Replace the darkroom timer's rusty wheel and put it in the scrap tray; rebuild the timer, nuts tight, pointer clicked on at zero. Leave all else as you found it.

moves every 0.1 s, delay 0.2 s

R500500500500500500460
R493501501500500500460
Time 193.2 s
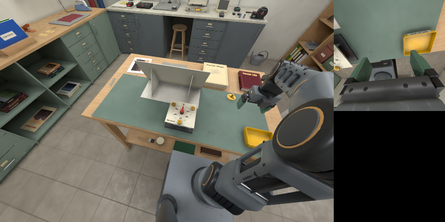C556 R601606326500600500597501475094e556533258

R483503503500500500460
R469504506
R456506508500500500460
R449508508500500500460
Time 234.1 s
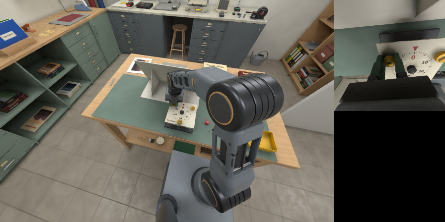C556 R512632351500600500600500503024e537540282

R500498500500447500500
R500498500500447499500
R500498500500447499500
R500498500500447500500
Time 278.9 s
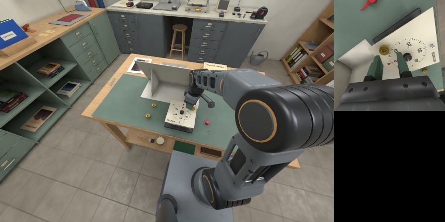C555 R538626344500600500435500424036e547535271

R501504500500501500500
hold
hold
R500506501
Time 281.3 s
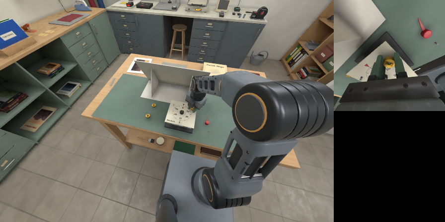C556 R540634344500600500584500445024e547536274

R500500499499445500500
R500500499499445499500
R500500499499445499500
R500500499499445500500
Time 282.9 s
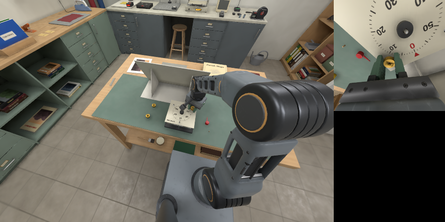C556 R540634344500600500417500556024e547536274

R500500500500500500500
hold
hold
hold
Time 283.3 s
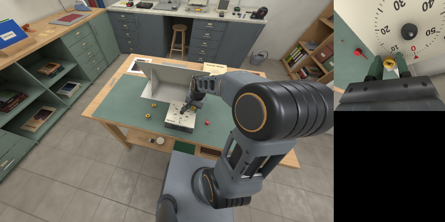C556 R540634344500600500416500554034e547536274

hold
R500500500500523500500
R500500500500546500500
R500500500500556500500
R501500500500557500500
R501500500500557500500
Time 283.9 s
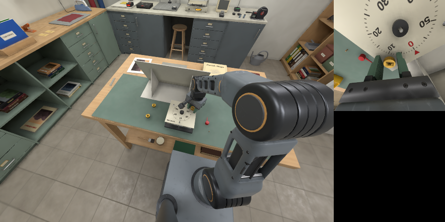C556 R540634344500600500446500584034e547536275

R500500500500556500500
R499500500500556500500
R500500500500557500500
R500500500500556500500
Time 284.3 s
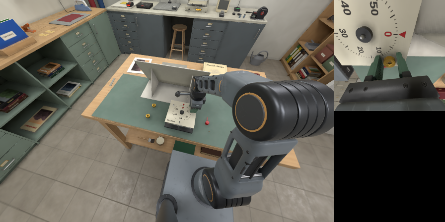C556 R540634344500600500527500596034e547536275

R500500500500556500500
R500500500500557499500
R500500500500557499500
R500499500501556500500
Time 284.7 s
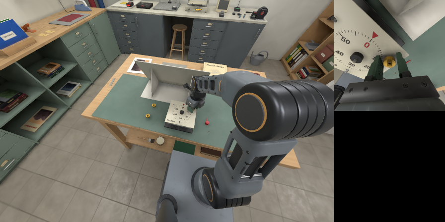C556 R540634344500600500589500545034e547536275

R500499500501556500500
R501500500500557500500
R500500500500557500500
R500500500500556500500
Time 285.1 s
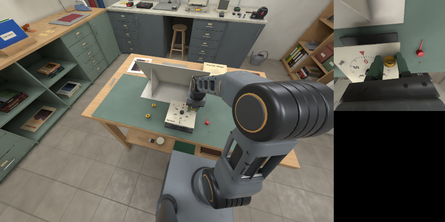C555 R540633344500600500593500464034e547536275

R500500500501556500500
R500500500501557500500
R500500500500554500487
R500500500500541500500
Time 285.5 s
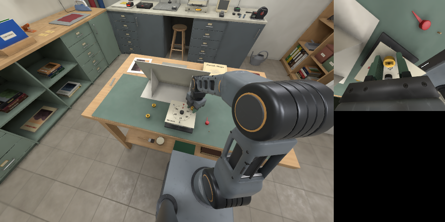C556 R540634344500600500536500407034e547536274

R500500500500526500500
R500500500500512500500
R500500500500500500500
R500500500500479500500
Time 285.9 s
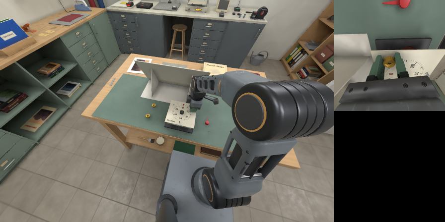C556 R540634344500600499483500401026e547536275

R500500500500458500500
R500500500500449500500
R500500500500447500500
R500500500500447500500
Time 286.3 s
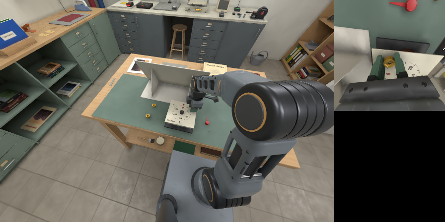C555 R540634344500600500523500403026e547536275

R500500500499447500500
R500500500499447500500
R500500500499447500500
R500500500500447500500
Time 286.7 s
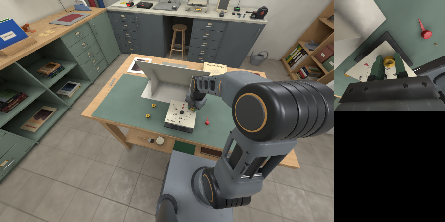C555 R540634344500600500585500447026e547536275

R500500500500447500500
R500500500500447500500
R500500500499446500500
R500500500499447500500
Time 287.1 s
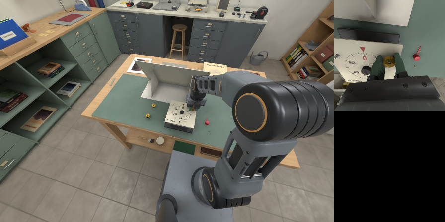C555 R540634344500600500598500522026e547536274

R500500500500447500500
R500500500500447500500
R500500500500447500500
R500500500500447500500
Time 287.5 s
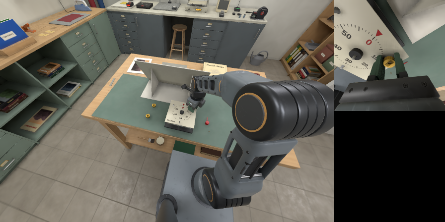C556 R540634344500600500553500585026e547536274

R500500500500447500500
R500500500499447500500
R500500500499447500500
R500500500500447500500
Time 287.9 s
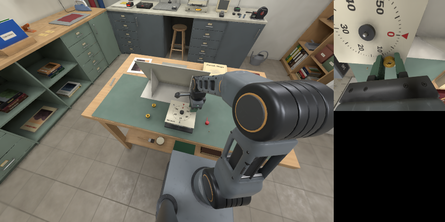C556 R540634344500600500478500598026e547536274

R500500500500451500510
R500500499500469500508
R500500499500488500500
hold
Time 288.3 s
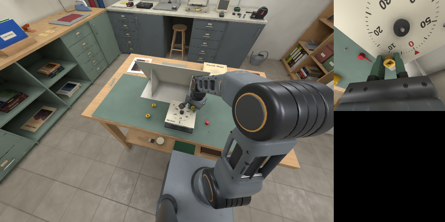C556 R540633344500600500419500559026e547536274

R500499500500500500500
hold
hold
hold
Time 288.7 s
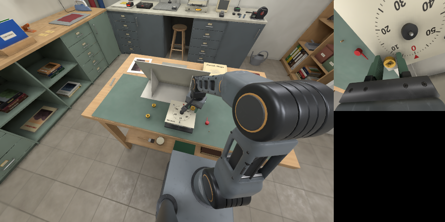C556 R540633344500600500416500555034e547536274

hold
R500500500500523500500
R500500500500546500500
R500500500500556500500
R500500500500557500500
R500500500500556500500
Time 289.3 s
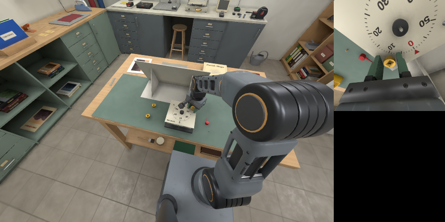C556 R540633344500600500447500585034e547536274

R500500500500556500500
R500500500500557500500
R500500500500556500500
R500500500500556500500
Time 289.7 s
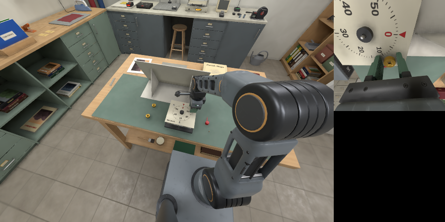C556 R540633344500600500527500596034e547536274

R500500500500556499500
R500500500500557499500
R500500500501557500500
R500500500501556500500
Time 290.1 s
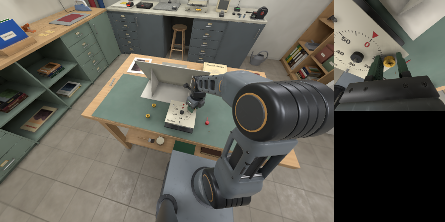C556 R540633344500600499589500545034e547536274

R500500500500556500500
R500500500500556500500
R501500500500557500500
R501500500501557500500
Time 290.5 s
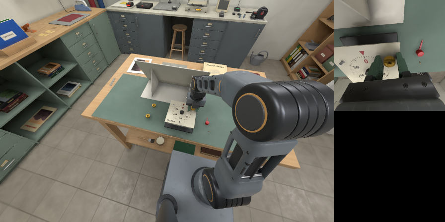C555 R540633344500600500597500474034e547536274

R500500500501556500500
R499500500500556500500
R500500500500554500487
R500500500500542500500
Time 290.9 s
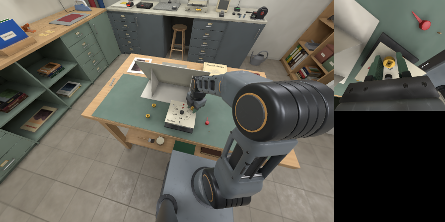C555 R540633344500600500536500407034e547536274

R500500500501526500500
R500500500501512500500
R500500500500500500500
R500500500499479500500
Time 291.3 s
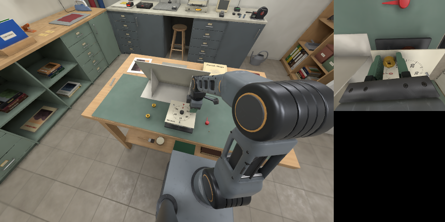C556 R540633344500600500484500401026e547536274

R500500500499458500500
R500500500500449500500
R500500500500447500500
R500500500500447500500
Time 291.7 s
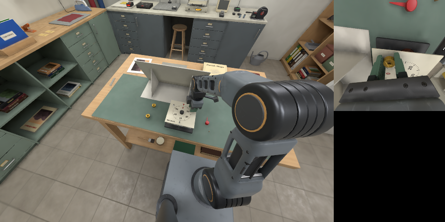C555 R540633344500600500523500403025e547536274

R500500500499447500500
R500500500499447500500
R500500500500447500500
R500500500500447500500
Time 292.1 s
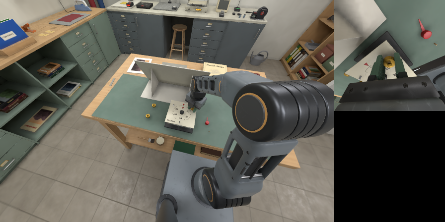C555 R540633344500600500585500447025e547536275

R500500500500447500500
R500500500499447500500
R500500500499447500500
R500500500500446500500
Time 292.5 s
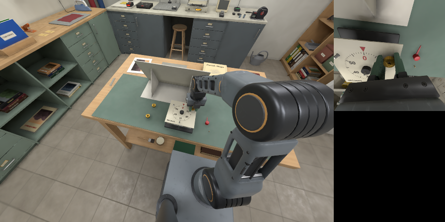C556 R540633344500600500598500522025e547536274

R500500500500447500500
R500500500500447500500
R500500500500447500500
R500500500500447500500
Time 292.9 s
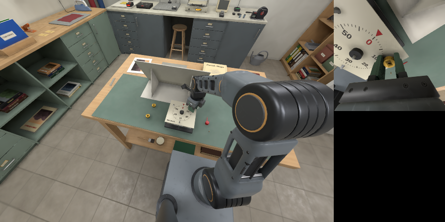C556 R540633344500600500553500585024e547536274

R500500500500447500500
R500500500499447500500
R500500500499447500500
R500500500500447500500
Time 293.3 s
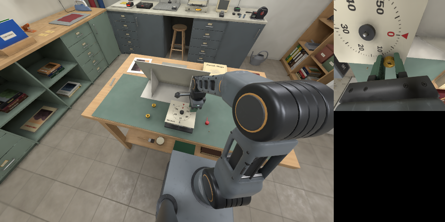C556 R540633344500600500478500598024e547536274

R500500500500450500510
R500500500500468500500
R500500500500487500500
hold
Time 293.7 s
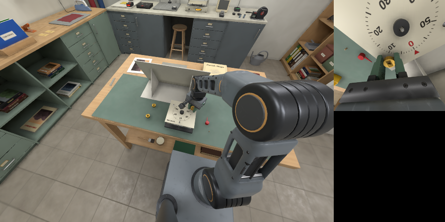C556 R540633344500600500419500558026e547536274

hold
hold
hold
R500500500500522500500
R500500500500543500500
